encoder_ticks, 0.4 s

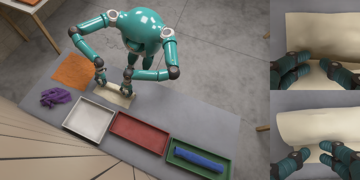R joints 106 60 -83 107 77 -74 -16, 544 -137 53, 26 0 -96, 1 100 0, 13, tips 0 -16 146, 12 15 147, -12 14 146. L joints 105 53 -80 103 -104 78 -15, 543 93 54, 25 0 -97, -3 -100 0, 13, tips 0 16 145, 12 -15 147, -12 -15 147. Torso joints 409. Base. Camera 929 320 1116, -39 -15 -91, -40 91 2
3254,2729,1104,3263,2922,1203,1869,13,0,-16,146,12,15,147,-12,14,146,3248,2648,1140,3223,869,2935,1872,13,0,16,145,12,-15,147,-12,-15,147,409,0,0,2048

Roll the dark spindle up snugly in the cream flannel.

3250,2723,1102,3251,2919,1208,1862,15,0,-16,145,12,17,148,-12,14,146,3244,2643,1138,3210,867,2930,1865,14,0,16,145,12,-14,147,-12,-16,147,409,0,0,2048
